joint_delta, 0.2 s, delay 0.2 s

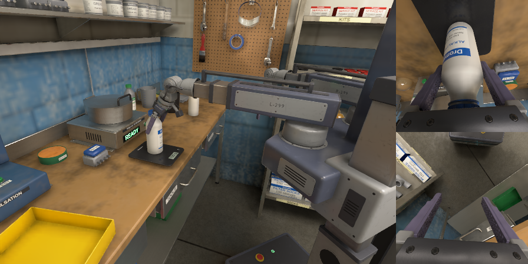R joints -8 20 53 0 -90 8, 519 -101 111, 0 0 -100, 0 100 0, 80. L joints 38 48 48 0 -63 0, 524 543 136, 36 27 -89, -61 79 0, 71. Torso joints 740. Camera -390 780 558, 81 -41 -42, -43 -90 4

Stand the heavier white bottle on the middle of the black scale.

L501501501501495499509
